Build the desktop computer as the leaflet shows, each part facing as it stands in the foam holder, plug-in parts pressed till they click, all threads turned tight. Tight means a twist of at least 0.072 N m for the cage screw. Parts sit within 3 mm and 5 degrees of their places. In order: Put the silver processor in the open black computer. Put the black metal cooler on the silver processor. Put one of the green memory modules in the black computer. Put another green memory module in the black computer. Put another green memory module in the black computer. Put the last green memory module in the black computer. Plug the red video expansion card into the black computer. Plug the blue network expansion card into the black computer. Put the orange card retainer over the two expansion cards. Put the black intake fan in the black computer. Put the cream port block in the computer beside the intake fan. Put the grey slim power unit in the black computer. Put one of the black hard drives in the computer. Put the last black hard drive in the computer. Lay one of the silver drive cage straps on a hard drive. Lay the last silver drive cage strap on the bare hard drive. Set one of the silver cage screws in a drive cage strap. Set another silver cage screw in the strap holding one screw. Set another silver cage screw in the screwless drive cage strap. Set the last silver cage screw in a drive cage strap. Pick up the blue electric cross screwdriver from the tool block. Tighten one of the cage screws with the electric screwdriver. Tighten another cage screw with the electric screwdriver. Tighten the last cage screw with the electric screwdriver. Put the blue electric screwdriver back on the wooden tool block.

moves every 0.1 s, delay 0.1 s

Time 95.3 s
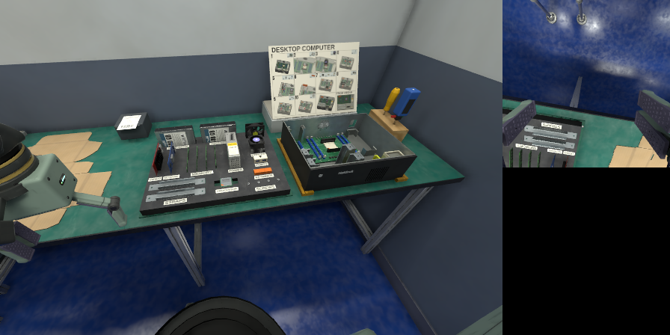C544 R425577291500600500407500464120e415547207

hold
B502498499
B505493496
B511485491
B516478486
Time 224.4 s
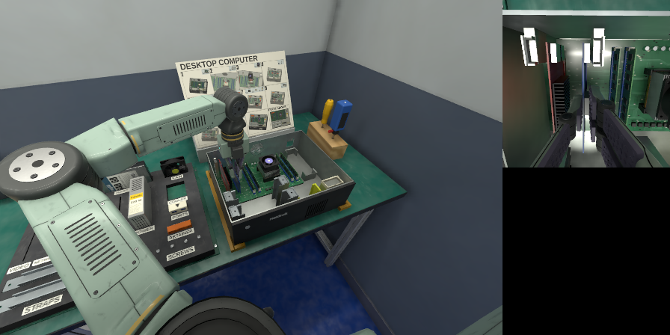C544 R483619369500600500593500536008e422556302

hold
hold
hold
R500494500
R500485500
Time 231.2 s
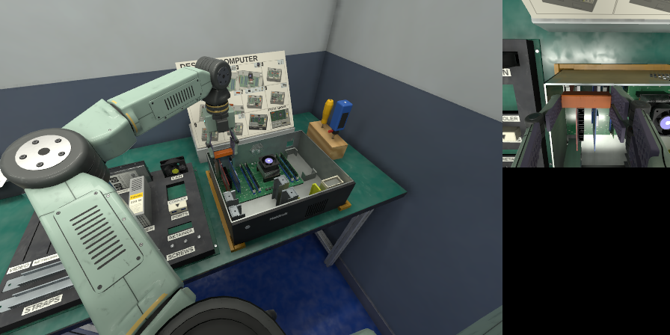C544 R473605381500600500593500536063e426552305

R500511500
R500510500
R500506500
R500503500
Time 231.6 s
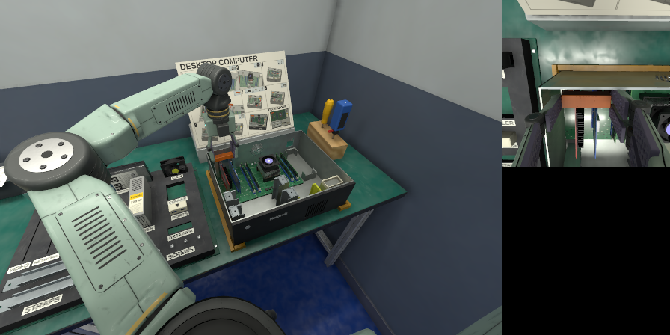C544 R473609382500600500593500536063e425554305

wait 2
R500502500
R500504500
R500506500
R500508500
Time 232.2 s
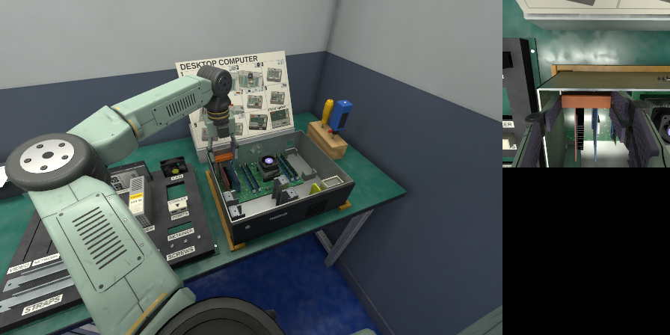C544 R473610382500600500593500536063e425554305

hold
R500507500
R500504500
R500501500
R500499500
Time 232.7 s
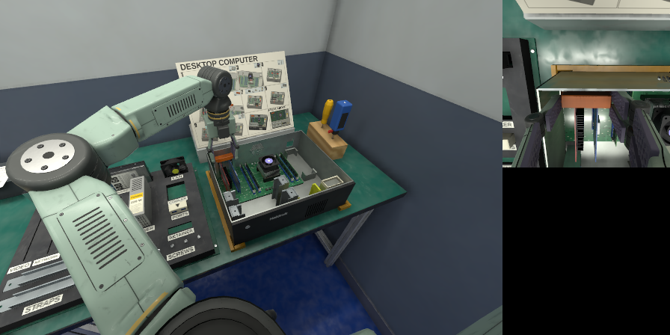C544 R473610382500600500593500536063e425554305

R500498500
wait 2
R500499500
R500500500500500500510
R500500500500500500507
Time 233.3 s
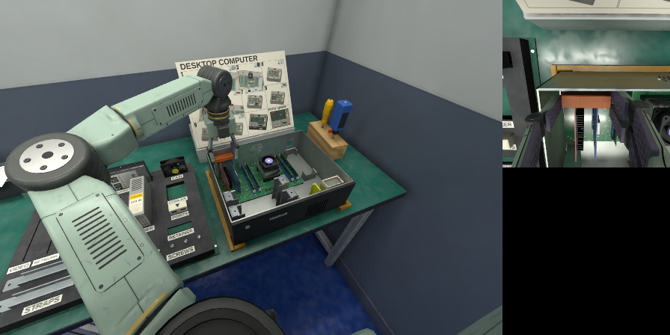C544 R473610381500600500593500536063e425554305

hold
hold
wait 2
R500495500
R500488500e500500500
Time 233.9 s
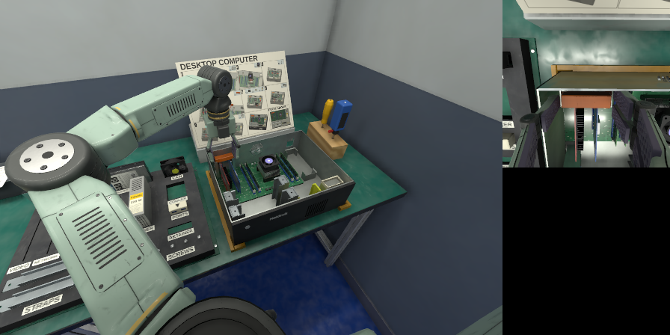C544 R473610381500600500593500536070e425554305

R499480499500502500500e501495499
R496477499500504500500
R491481499500509500500
R487489499500513500470
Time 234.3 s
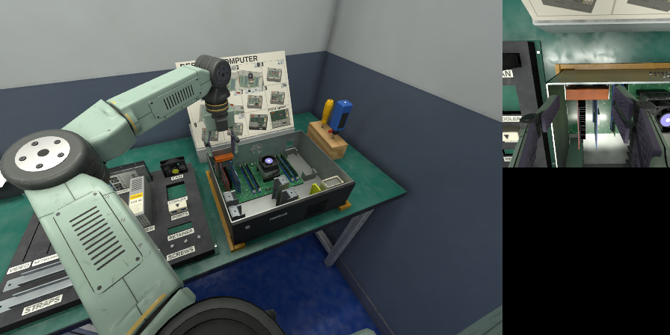C544 R472602381500600500594500534070e426552305

R484495499500516500500
R482497499500518500500
R481498499500519500500
R482499499500518500500
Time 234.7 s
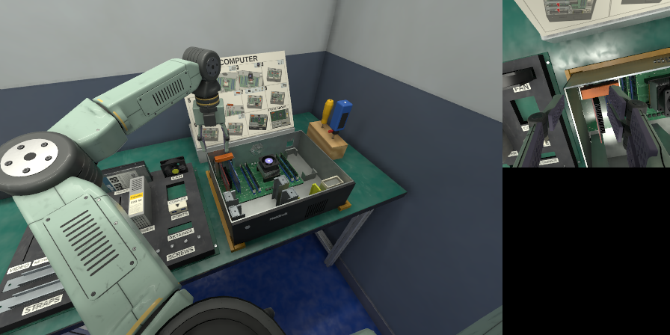C544 R466599381500600500599500512054e423552302

R482501498500518500500
R482501498500518500500
R482501498500518500500
R482501499500518501500
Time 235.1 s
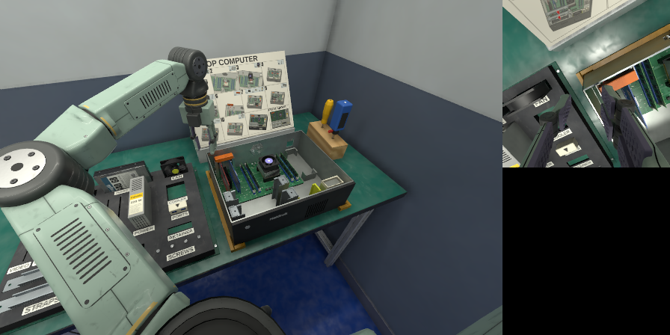C544 R458599380500600501599500484040e421554299

R482502499500519501500
R482502498500519500500
R482503498500518500500
R482502499500518500500
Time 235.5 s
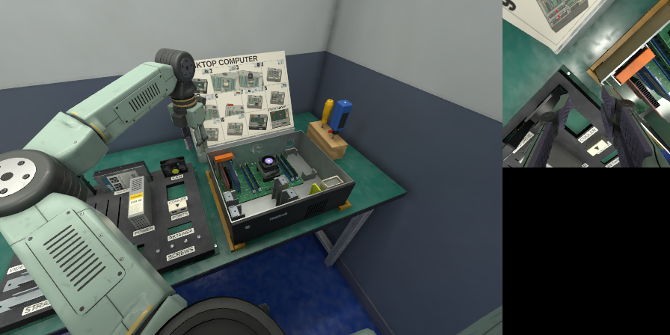C544 R450600379500600501590500457040e418556297

R483502499500518500500
R482503498500518500500
R482504498500518500500
R482504499500518500500
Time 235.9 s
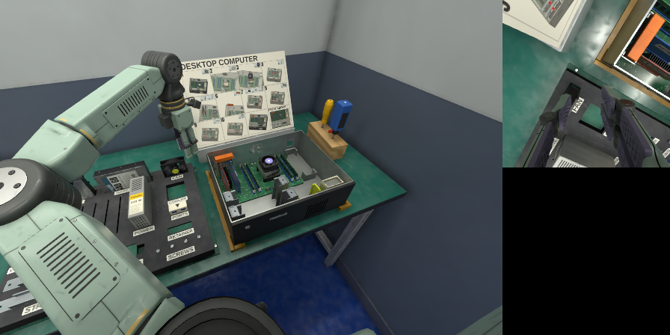C544 R443601379500600501576500435040e416558294

R482504499500518501500
R482504498500518501500
R482505498500518500500
R483507499500517500500
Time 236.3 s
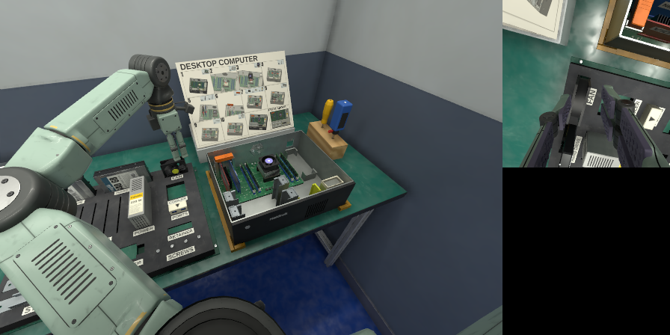C544 R435602378500600500555500417040e414560292

R488508499500514500500
R492507499500510500500
R496504500
R498502500
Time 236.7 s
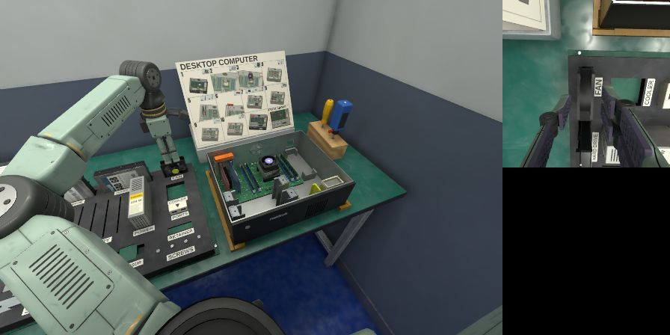C544 R429605378501600500537500407040e413562291

hold
hold
hold
R500502500
R500505500
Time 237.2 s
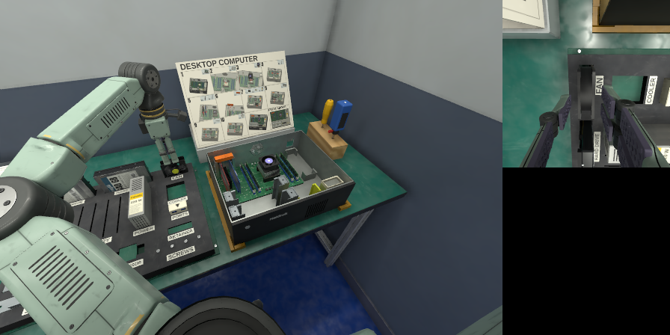C544 R429606378501600500536500407040e412562290

R500510500
R501514500500500501500
R501516500
R500515500
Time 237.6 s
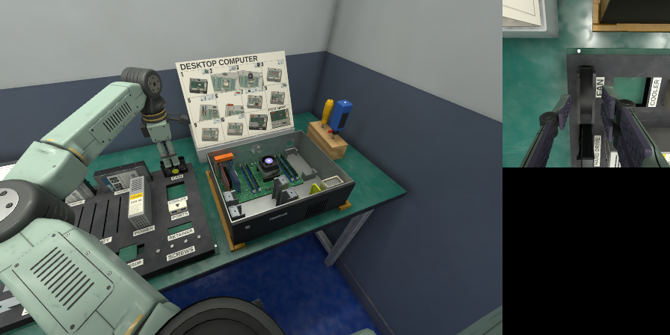C544 R429610378500600500536500407040e412564290

R499511500
R500506500
R501503500
hold
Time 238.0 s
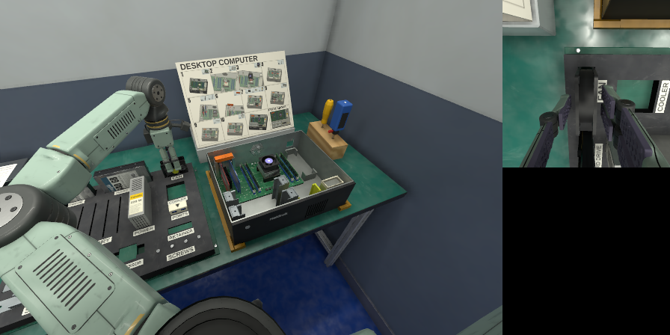C544 R429615378500600500536500407040e412566290

hold
R500500500499500500470
hold
R500500501500500500500
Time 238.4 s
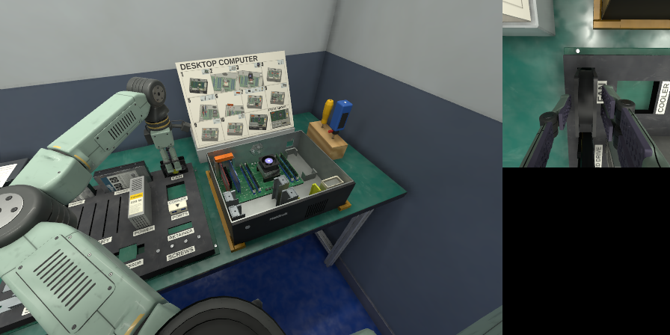C544 R429615378500600500536500407039e412567290

hold
hold
hold
hold
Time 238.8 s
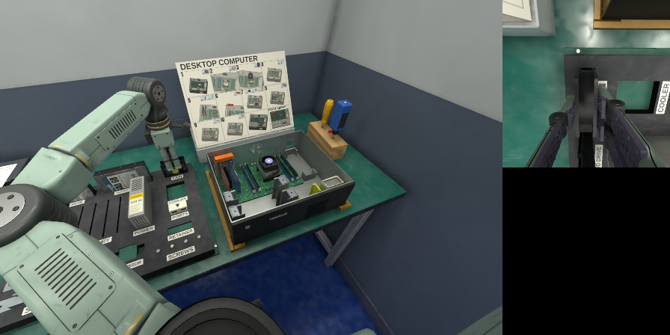C544 R429615378500600500536500407024e412567290

hold
hold
hold
R500493500
R500485500
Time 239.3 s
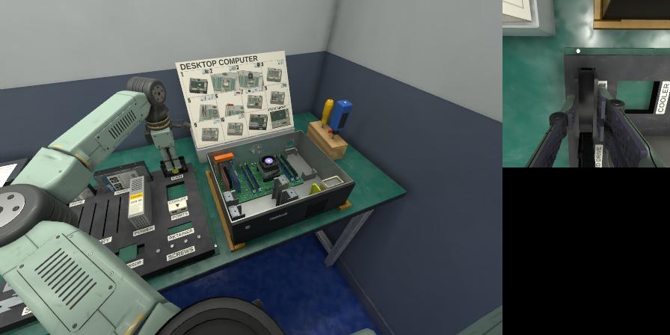C544 R429615378500600500536500407023e412567290

R500473500
R502464499e505478500
R510457497e508468500
R520456494e509468500
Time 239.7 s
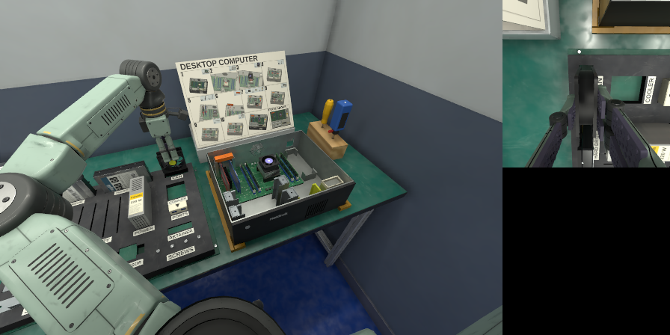C544 R430602378500600500536500407023e413561291

R533463491
R544472489
R551481487
R553486487
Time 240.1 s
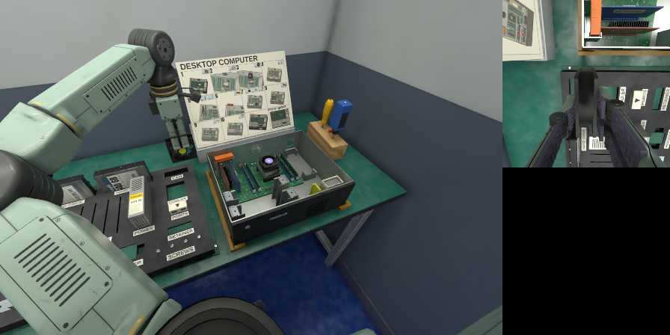C544 R445588374499600500536501407023e416550291

R553491486
R554493486
R555495486
R555497486
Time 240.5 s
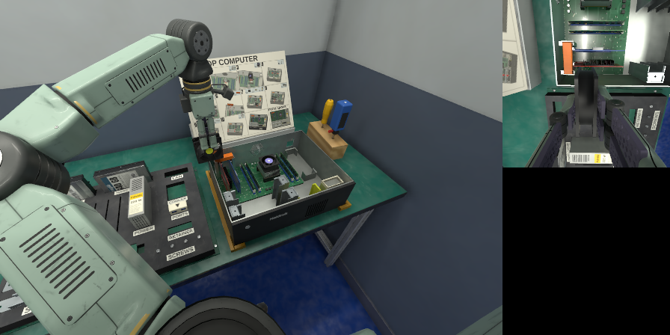C544 R468584368499600500536500407023e420545293

R554499486e514500519
R555500486
R554501487
R555500486
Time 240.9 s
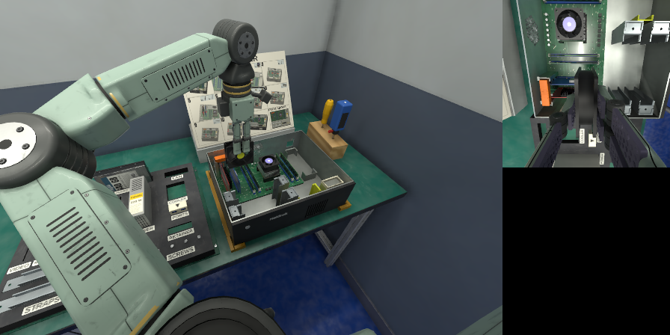C544 R491584361499600500536500407023e426543300

R554501486
R554502486
R553503486
R554504486e532501525
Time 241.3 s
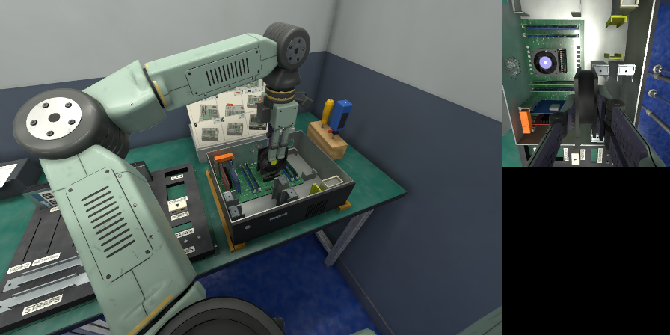C544 R515584355499600500536500407023e437539309

R553506487e533503524
R547508488e532502520
R534509491500500500500e523508517
R521512494e514517516
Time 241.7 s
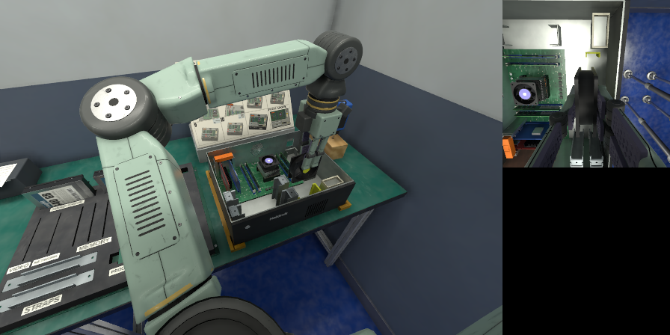C544 R536587350499600500536500407023e451539318

R509517498e504518511
R503521500
R501520500
R500516500
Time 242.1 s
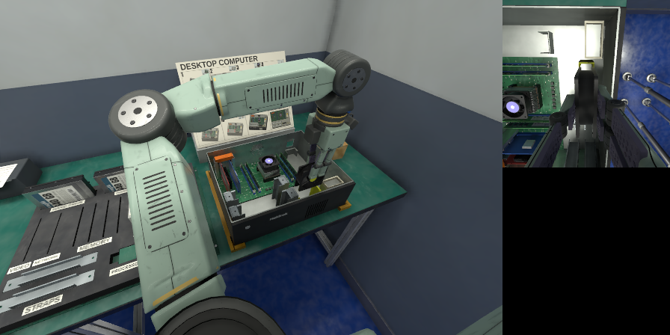C544 R540595349499600500536500407023e455546323

R499509500
hold
hold
hold
R500501500
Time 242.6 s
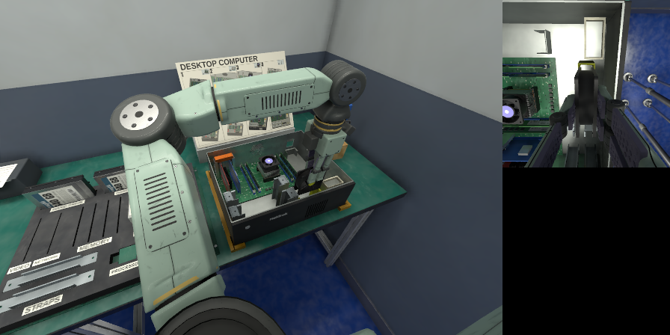C544 R540598349499600500536500407023e454548324

R501503500500500499500
R501506500
R500507500
R500506500
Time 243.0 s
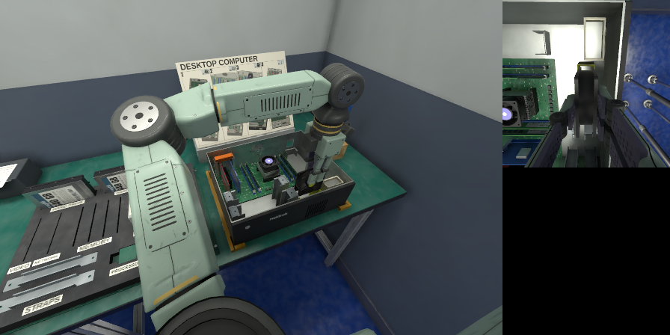C544 R540600349500600500536500407023e454549324

R500504500
R500503500
hold
hold
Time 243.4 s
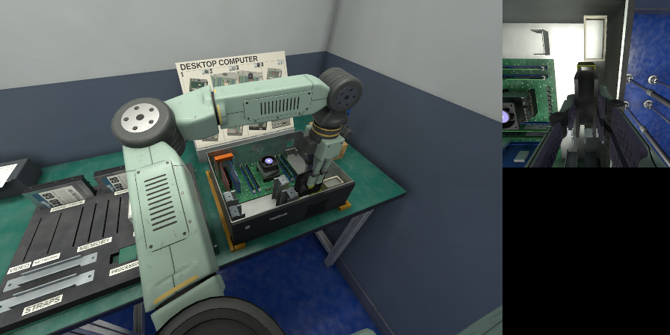C544 R540602349500600500536500407023e453549324

hold
R500504500
R500509500
R500518500
R500524500
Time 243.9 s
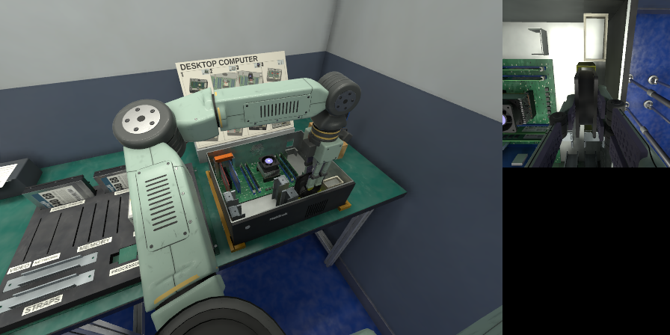C544 R540605349500600500536500407023e453550324

R500525500
R500523500
R500518500
R500511500
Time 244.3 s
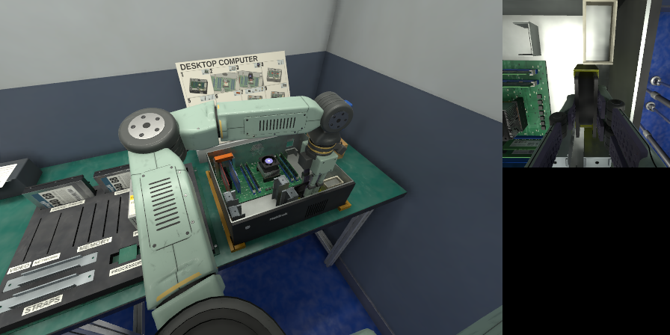C544 R540615349500600500536500407023e453555326

R500505500
hold
R500500500
hold
R500500500500500500510
R500500500500500500508
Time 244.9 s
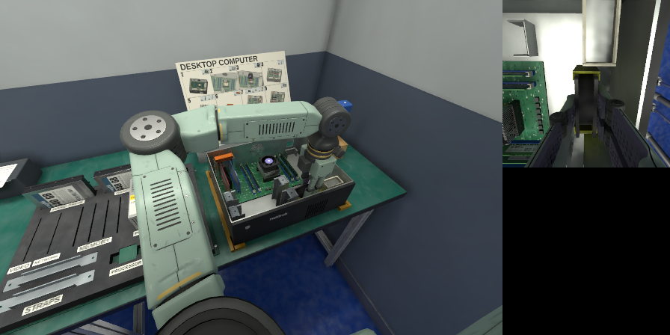C544 R540617349500600500536500407023e452556326

hold
hold
hold
hold
R500494500
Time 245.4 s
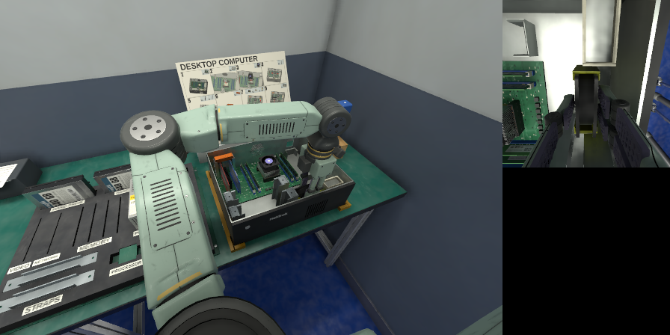C544 R540617349500600500536500407031e452556326

R499486500
R497476500
R493469499500500500507
R479470498
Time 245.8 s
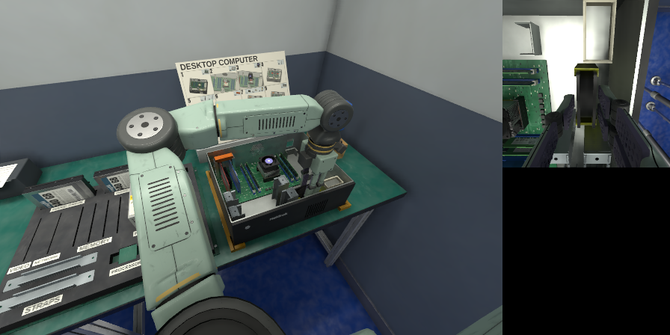C544 R539611349500600500536500407031e452554325

R463475496
R453483495
R448489494
R446494494
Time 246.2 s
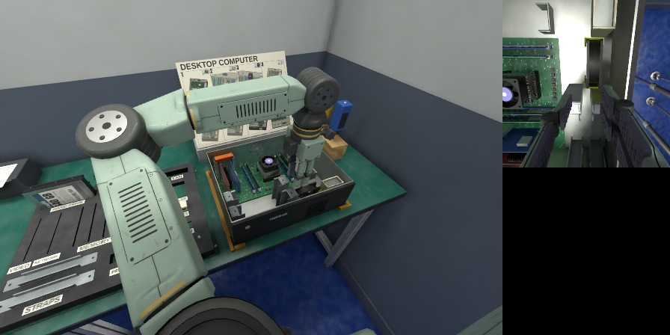C544 R526601348500600500536500407038e441550317

R445496494e461509467
R445498494e463512466
R445500494
R446501494
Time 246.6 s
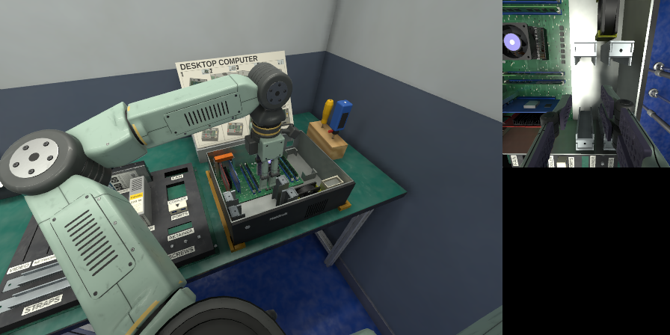C544 R502598345500600500536500407038e424553303

R445502494e473497455
R446503495e476496454
R445505494e479503457
R446507494e481510460
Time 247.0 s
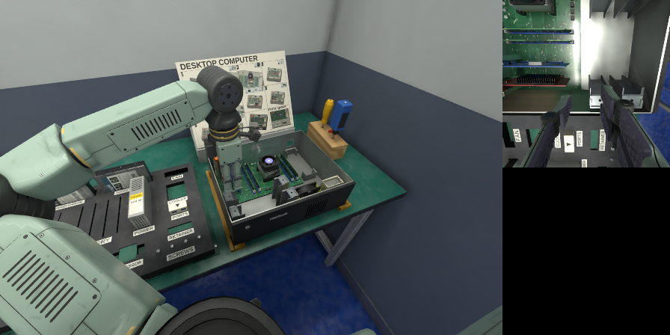C544 R479599343500600500536500407038e411554285

R446509494e486499458
R448513494e489499460
R449518495
R458524496
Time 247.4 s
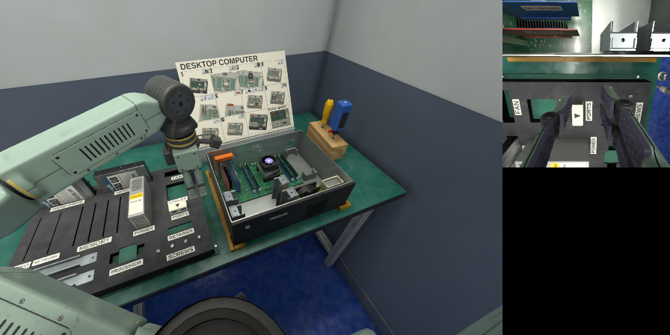C544 R456603340500600500536500407038e405556267

R467529497
R482525498
R492518499
R499508500
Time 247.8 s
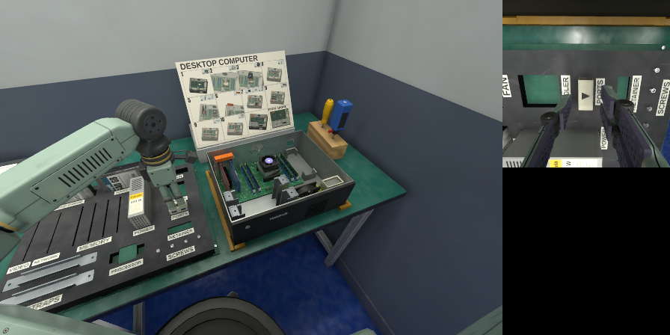C544 R442613339500600500536500407038e402563258

hold
hold
hold
R500503500
